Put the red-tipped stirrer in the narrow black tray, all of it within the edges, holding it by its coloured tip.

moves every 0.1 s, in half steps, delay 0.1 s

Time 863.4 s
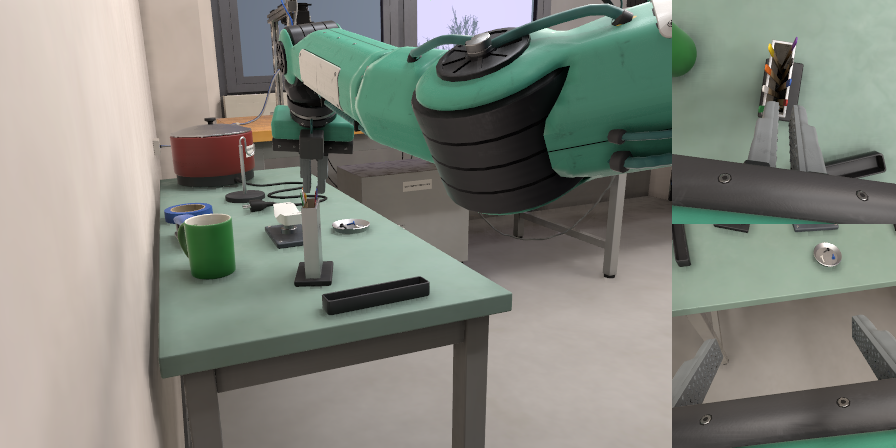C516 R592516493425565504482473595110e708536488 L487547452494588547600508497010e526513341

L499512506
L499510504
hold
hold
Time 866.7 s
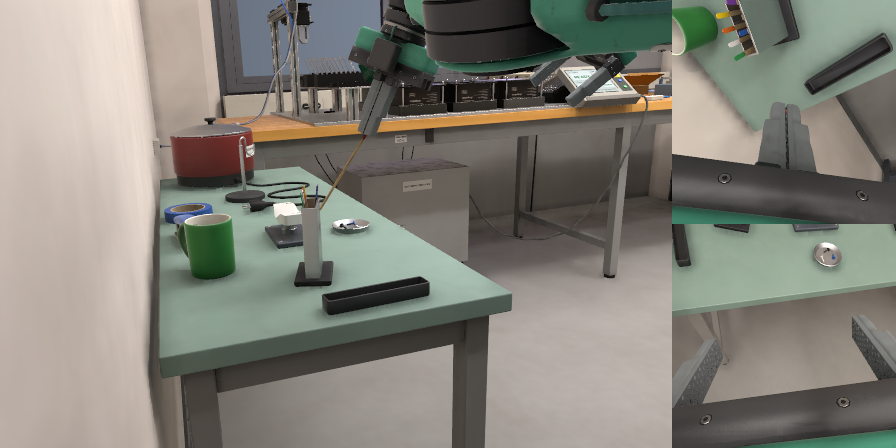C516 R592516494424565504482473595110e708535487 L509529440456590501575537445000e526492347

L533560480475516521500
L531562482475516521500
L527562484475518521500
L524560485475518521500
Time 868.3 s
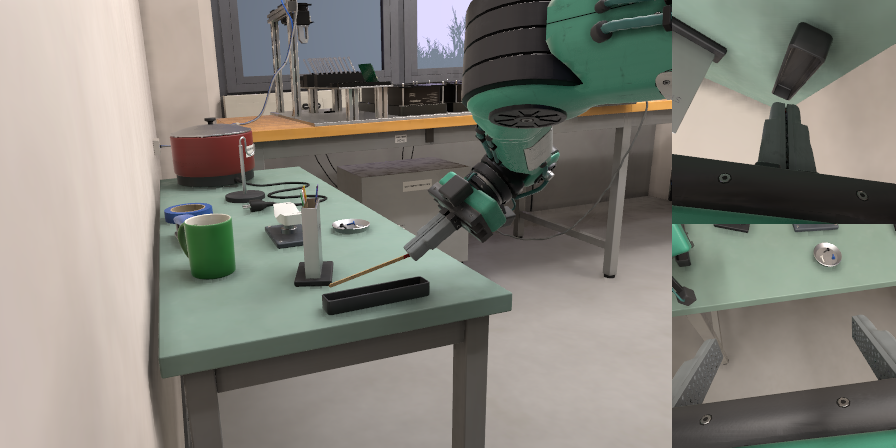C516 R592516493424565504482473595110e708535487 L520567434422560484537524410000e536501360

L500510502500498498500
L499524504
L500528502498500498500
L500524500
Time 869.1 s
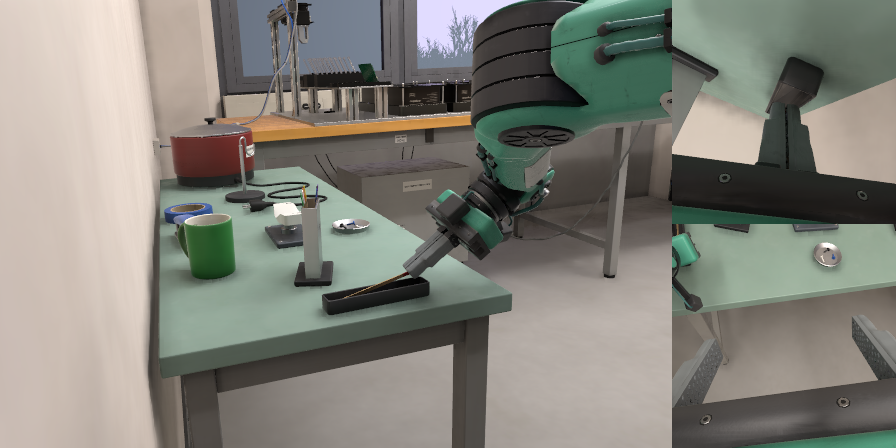C516 R592516494425565504482473595110e708535487 L520575435423561482538523410000e538506362

hold
hold
L500496498502500500514
hold
hold
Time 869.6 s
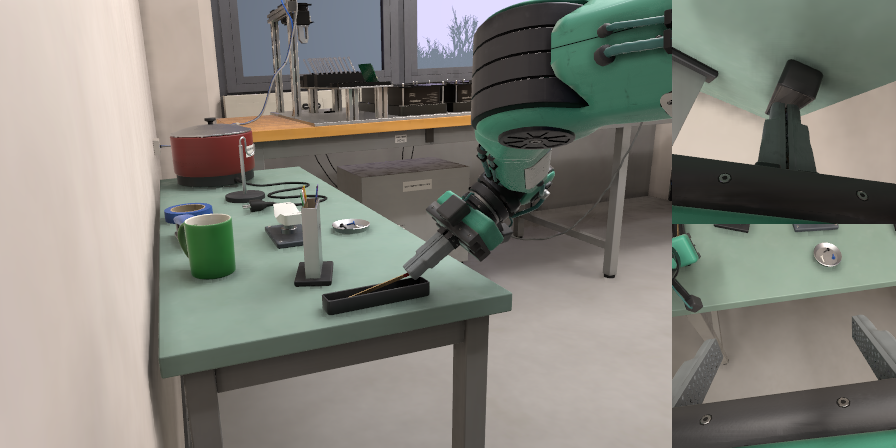C516 R592516494424565504482473595110e708535487 L520575435422561483538524411014e538506361

hold
L502490498
L502472498
L508446499
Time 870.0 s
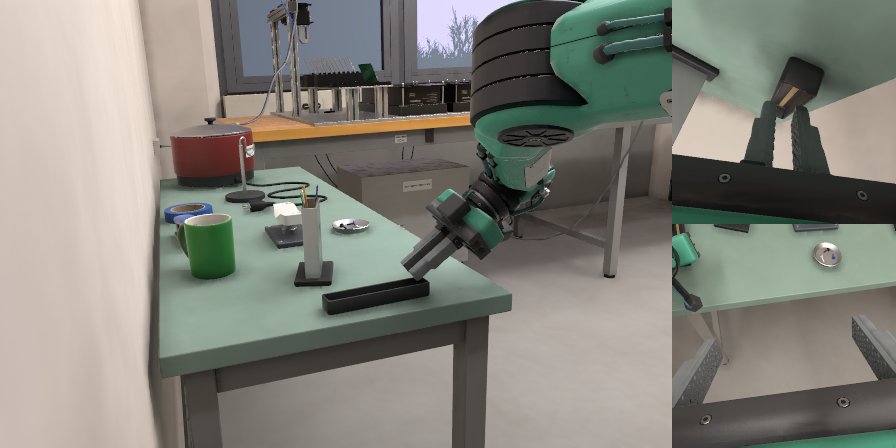C516 R592516494425565504482473595110e708535487 L520571435422561483538524411014e538504361

L516424500
L524416501500498500540
L528418502498498500540e505444511
L526430502498500500540e508442515
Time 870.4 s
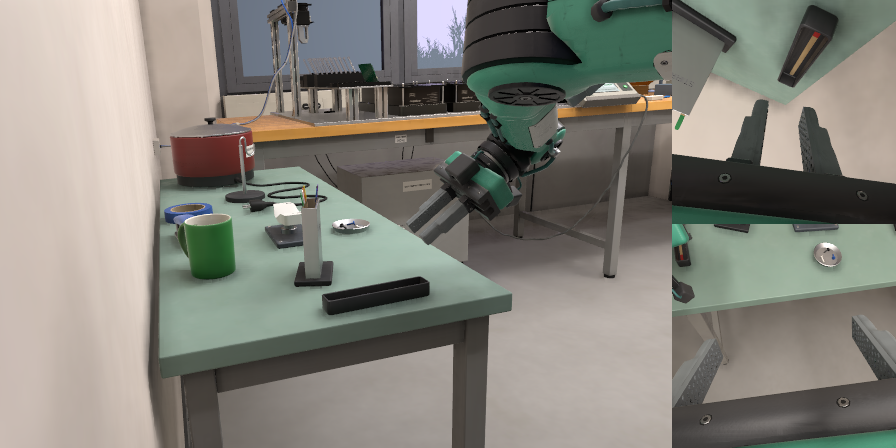C516 R592516493424565504482473595110e708535487 L525554436423561483538523411055e537494362

L520448503500500500540
L512470500500500500540
L504486499500500500524
hold
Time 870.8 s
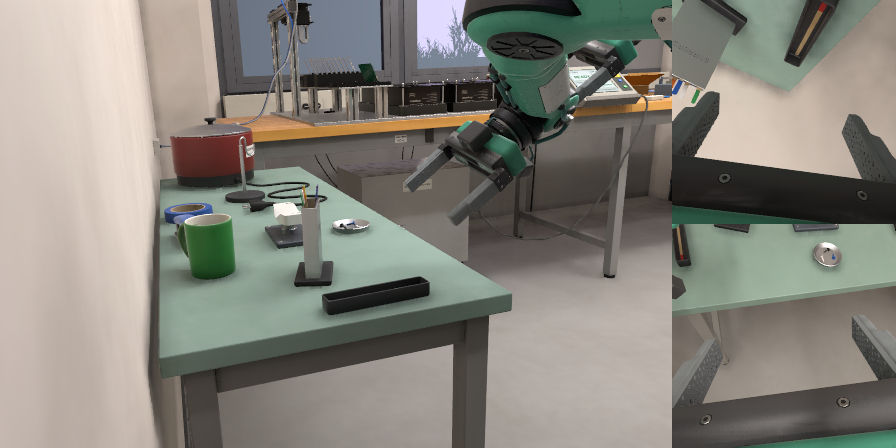C516 R592516493425565504482473595110e708535488 L527548436423561483538523410110e538488363

hold
hold
L503498496
hold
hold
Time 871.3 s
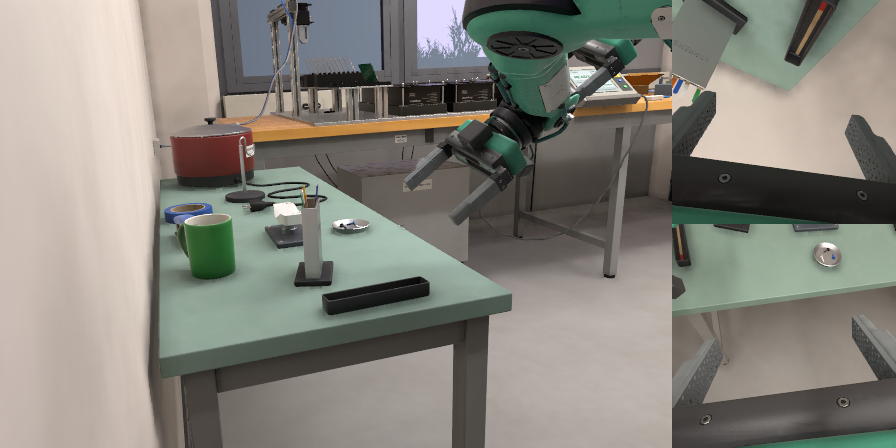C516 R592516494424565504482473595110e708535488 L528548436423561483538523410110e538488363

hold
hold
hold
hold
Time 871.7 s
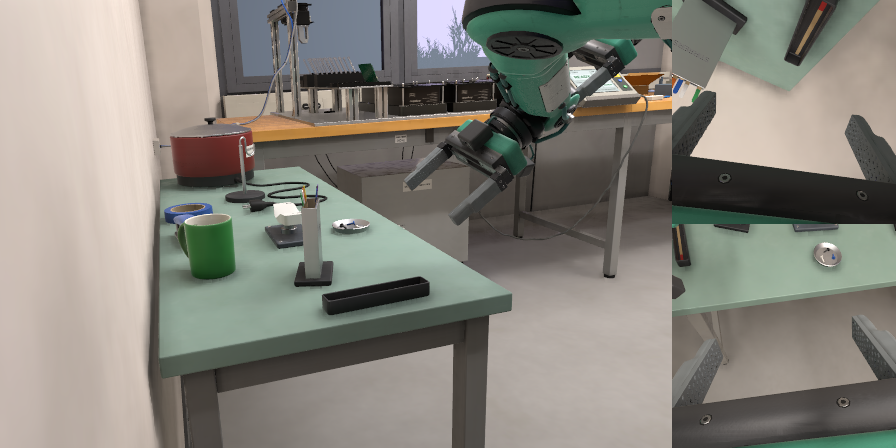C516 R592516494424565504482473595110e708535488 L528548436423561483538523411110e538488363

hold
hold
hold
hold
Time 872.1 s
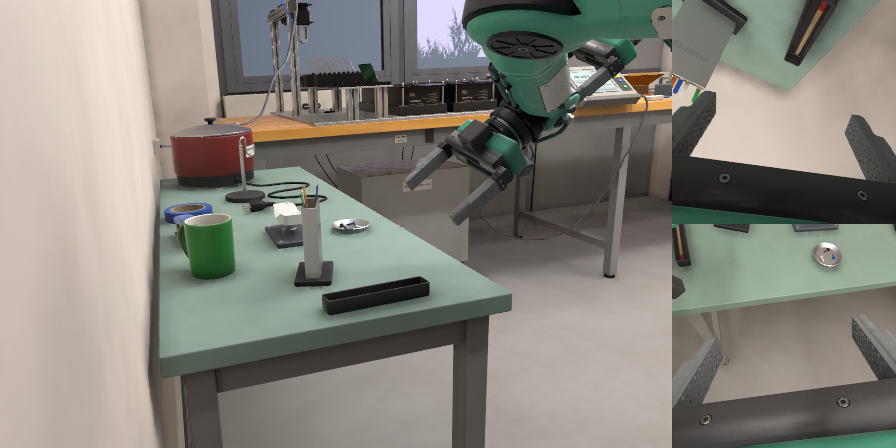C516 R592516494424565504482473595110e708535488 L528548436423561483538523411110e538488363

done
